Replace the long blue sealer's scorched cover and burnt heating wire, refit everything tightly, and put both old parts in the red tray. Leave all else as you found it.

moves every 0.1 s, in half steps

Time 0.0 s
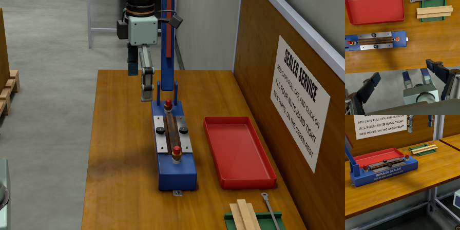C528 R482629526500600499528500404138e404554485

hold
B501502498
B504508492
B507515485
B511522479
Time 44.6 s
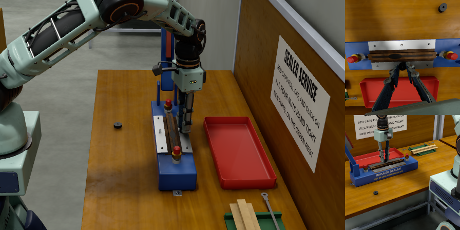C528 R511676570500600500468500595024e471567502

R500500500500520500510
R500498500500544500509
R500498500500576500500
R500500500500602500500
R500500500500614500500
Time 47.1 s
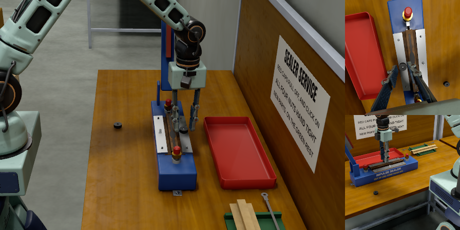C528 R511677569500600500400500491033e448553539

R500502500502616500500
R500500500500616500500
R500500500500608500500
R500502500500566500500
R500502498500524500500
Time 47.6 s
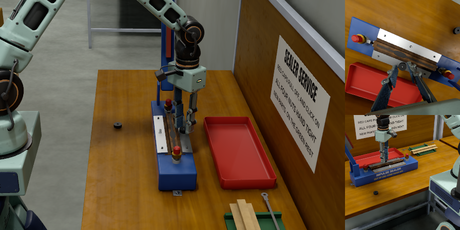C528 R511677569500600500434500575033e445554546

hold
hold
R500500502500480500467
R500500502500456500500
R500500500498424500500
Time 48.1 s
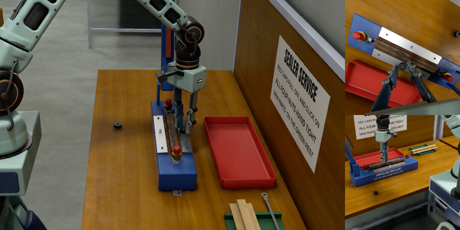C528 R511677569500600500424500565027e445554545

R500500498498398500500
R500500498500386500500
R500500498500384500500
R502498498500382500500
R502498498500382500500
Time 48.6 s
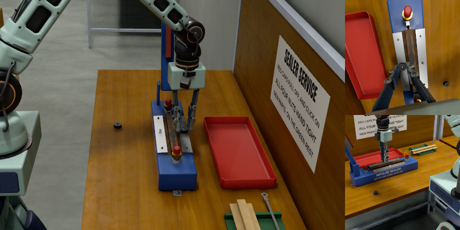C528 R511677570500600500405500469023e449553537

R502498498498382500500e520500465
R502498498498384500500
R502498498500382500500
R502498500500382500500
R502498500498384500500
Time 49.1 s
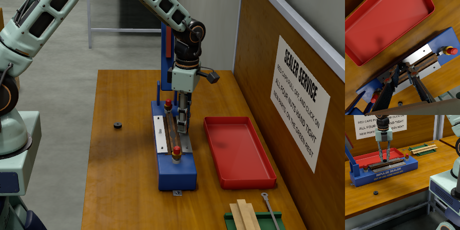C528 R511677570500600500486500401023e454553529

R502498500498382500500
R504498500498382498500
R502498500500384498500
R502498500500384500500
R502498502498384498500
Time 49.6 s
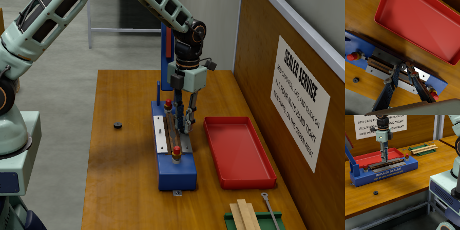C528 R511677570499600500582501443023e459555521

R502498502500384498500
R502498502500384500500e522514465
R502498502500384500500
R502498502500382500500
R500498502500382500500
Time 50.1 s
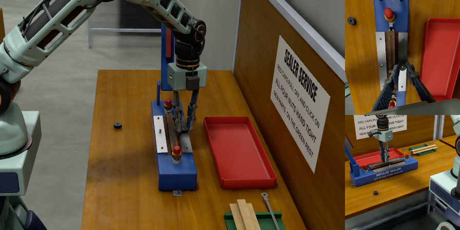C528 R511676570500600500588500547023e464559512

R500498502500382500500
R500498502500386500500
R500498500500386500500
R500498500500382500500e524530465
R500498500500390500500
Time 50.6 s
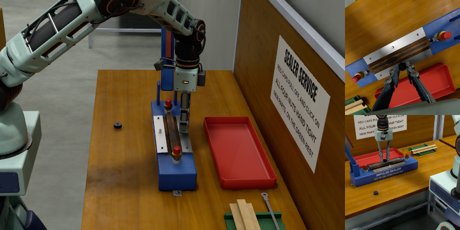C528 R511676570500600500498500600023e469565504

R500498500500430500500
hold
hold
hold
R500498500498520500510
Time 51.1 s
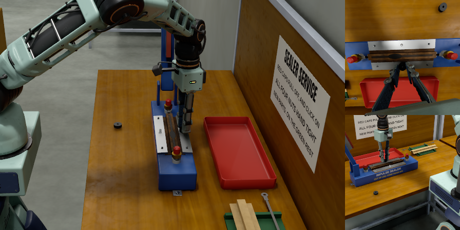C528 R511676570500600501468500595023e471567501

R500498500500542500500
R500498500500574500500
R498502498500602500500
R500500500500614500500
R500500500500618500500
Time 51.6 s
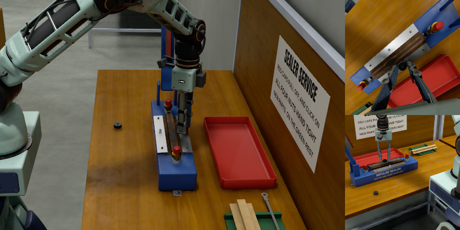C528 R511676570500600500541500591033e467562507

R500500500500616500500
R500500500500616500500
R500500500500618500500
R500500502502616500500
R500500500500618500500e481486525
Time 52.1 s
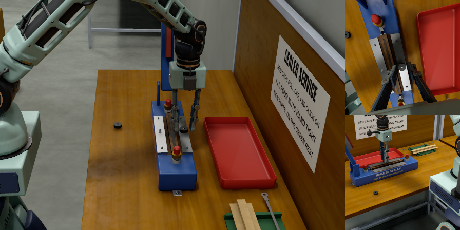C528 R512676570500600500600500504033e461557516

R498500500500616500500
R500500500500618500500
R500500500500614500500
R500500500500616500500
R500500500500616500500
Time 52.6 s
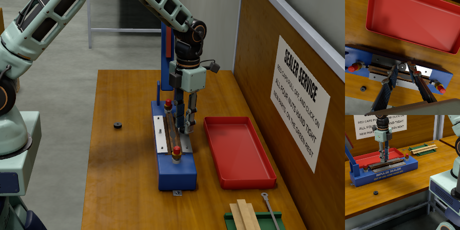C528 R511676570500600500549500413033e457554524

R500500500500618500500
R500500500500616500500
R500500500500616500500
R500500500500616500500
R500500500500618498500
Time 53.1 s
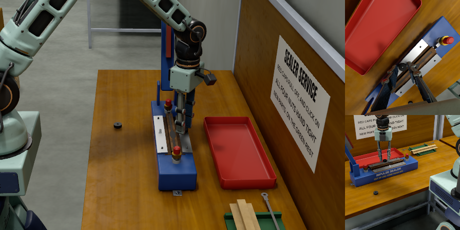C528 R511677570499600500444500417033e452553533

R500500500500616498500
R500500500502616500500
R500500500502614500500e489502521
R500502500500616500500
R498502500500616500500
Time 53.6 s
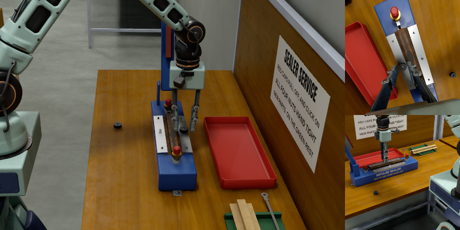C528 R511677569500600500401500512033e448553540

R498500500500616500500
R500500500502608500500
R500500500502568500500
R500502498500524500500
hold
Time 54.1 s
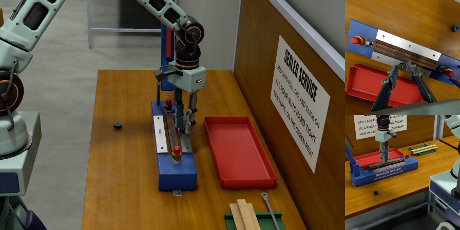C528 R511677569500600501435500576033e444554545

R500500500
R500500500500496500467
R500500500500480500500
R500500500500460500500
R500500500498426500500
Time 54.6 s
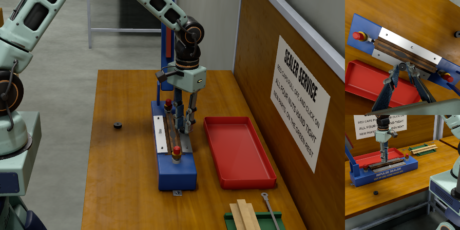C528 R511677569500600500425500566025e445554544

R502500500498398500500
R502500500500386500500
R502498500500384500500
R502498500500384500500
R502498498500382500500
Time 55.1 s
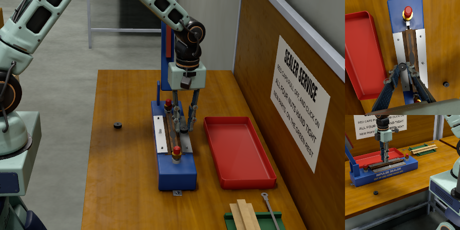C528 R511677570500600500405500468025e449553537

R502498500500382500500
R502498500500382500500
R502498500500384500500e520502465
R502498500500384498500
R502498500500382500500
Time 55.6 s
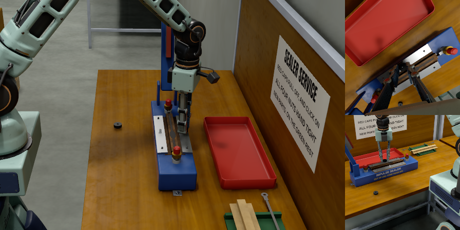C528 R511677570500600500486500401025e454554529

R502498500498382500500
R502498500498384500500
R502498500500384500500
R502498500500382498500
R502498500498384498500
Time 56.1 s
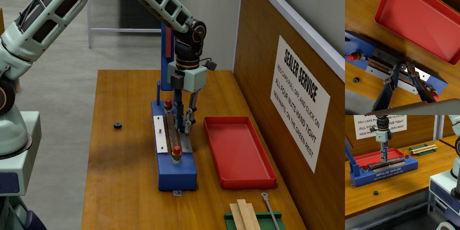C528 R511677570500600500582501443025e458555521

R502498500498384498500
R502498500500384500500e522514465
R502498500500382500500
R502498500500382500500
R502498500500382500500
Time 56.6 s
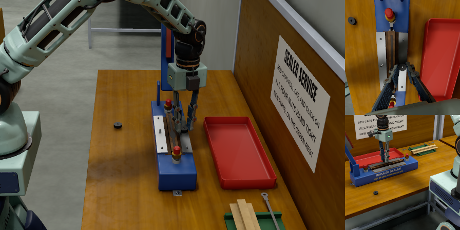C528 R511676570500600500588500548025e464559512

R502498500500384500500
R500498500500386500500
R500498500500386500500
R500498500500382500500e524528467
R500498500500392500500
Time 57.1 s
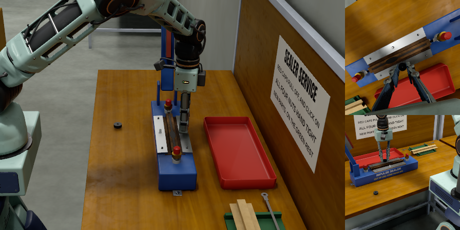C528 R511676570500600500498500600025e470565504

R500498500500432500500
hold
hold
hold
R500498500500518500510
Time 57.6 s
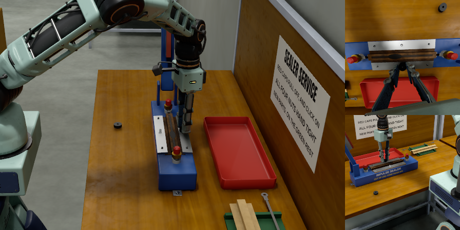C528 R511676570500600500468500595025e471567501

R500498500500542500508
R500498500500574500500
R498500500500602500500
R500500500500614500500
R500500500500616500500
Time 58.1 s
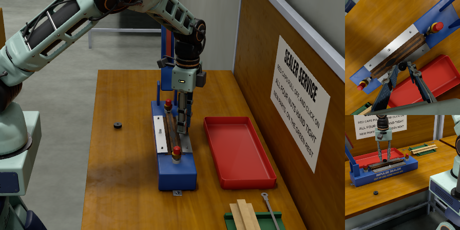C528 R511676570500600500541500591033e467562507

R500500500500618500500e482482529
R500500500500618500500
R500500500500618500500
R500500500500618500500
R500500500500616500500
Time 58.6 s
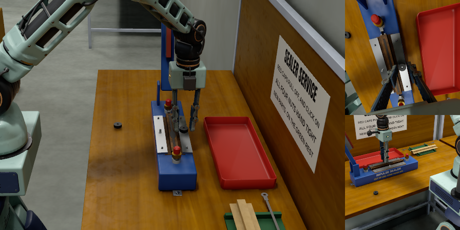C528 R511676570500600500600500504033e462557516

R500500500500616500500
R500500500500614500500
R500500500500616500500
R500500500500616500500
R500498500500616500500
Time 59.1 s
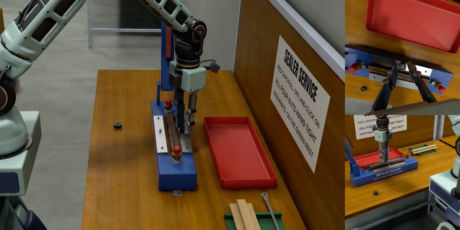C528 R511676570500600500549500413033e457554525

R500500500500614500500
R500500500502616500500
R500500500500616498500
R500500500500616500500e485498523
R498500500500616500500
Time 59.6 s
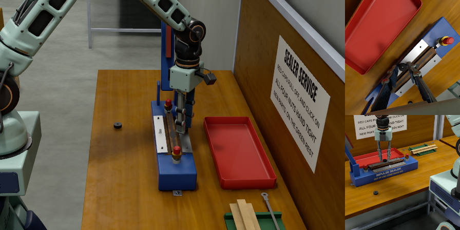C528 R511677570500600500445500416033e452553532

R500500498500618500500
R500500502500616500500
R500502502502616500500
R500502500502616500500
R500500498500616500500
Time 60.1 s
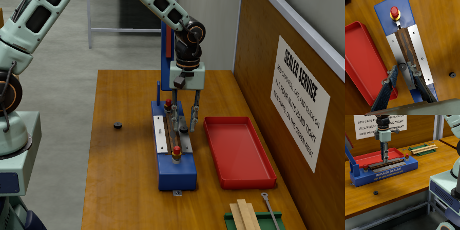C528 R511677569500600501401500512033e448553540

R498500500500616500500
R500502500500608500500
R500502500500568500500
R500500500
hold
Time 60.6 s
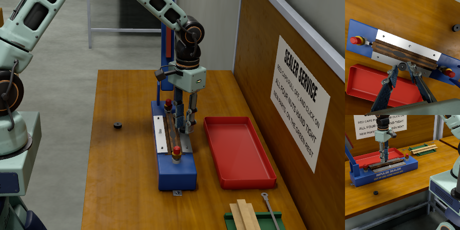C528 R511677569500600500435500576033e444554546

hold
R500500500500480500467
R500500500500458500500
R500500500500426500500
R500500500498398500500
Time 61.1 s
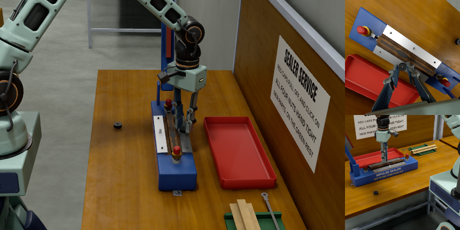C528 R511677569500600500414500552025e446554543

R500500500498386500500
R502500498500384500500
R502500498500384500500e520496463
R502500498500382500500
R502500498500384500500
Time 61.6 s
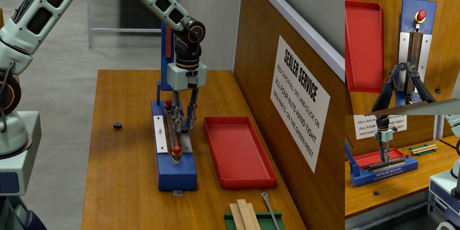C528 R511677570500600500414500448025e450553535

R502500500500384500500
R502500500500384500500
R502500500500384498500
R502500500500384500500
R502498500498382500500
